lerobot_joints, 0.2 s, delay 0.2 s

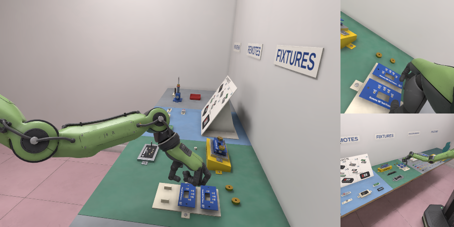R joints 38 32 57 -72 44, 601 -527 63, -1 0 -100, 51 -86 -1, 30, tips 16 16 107, 16 79 108, 6 44 74, -10 40 66. Torso joints 710. Base. Camera 149 -890 475, 67 67 -31, 71 -70 4
{"j1.pos": 37.5, "j2.pos": 32.2, "j3.pos": 57.2, "j4.pos": -71.7, "j5.pos": 44.3, "grip.pos": 32, "thumb_x.pos": 15.7, "thumb_y.pos": 15.8, "thumb_z.pos": 107.0, "index_x.pos": 16.0, "index_y.pos": 78.6, "index_z.pos": 107.9, "middle_x.pos": 6.1, "middle_y.pos": 43.8, "middle_z.pos": 74.1, "ring_x.pos": -9.8, "ring_y.pos": 40.2, "ring_z.pos": 66.0, "t1.pos": 710.3, "forward.pos": 0.0, "left.pos": 0.0, "turn_left.pos": 0.0}

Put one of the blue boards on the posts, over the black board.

{"j1.pos": 38.1, "j2.pos": 30.3, "j3.pos": 49.8, "j4.pos": -62.7, "j5.pos": 40.7, "grip.pos": 32, "thumb_x.pos": 15.6, "thumb_y.pos": 15.7, "thumb_z.pos": 107.0, "index_x.pos": 16.0, "index_y.pos": 78.7, "index_z.pos": 107.8, "middle_x.pos": 6.1, "middle_y.pos": 43.9, "middle_z.pos": 73.7, "ring_x.pos": -9.8, "ring_y.pos": 40.0, "ring_z.pos": 65.4, "t1.pos": 710.3, "forward.pos": -0.1, "left.pos": 0.0, "turn_left.pos": 0.0}
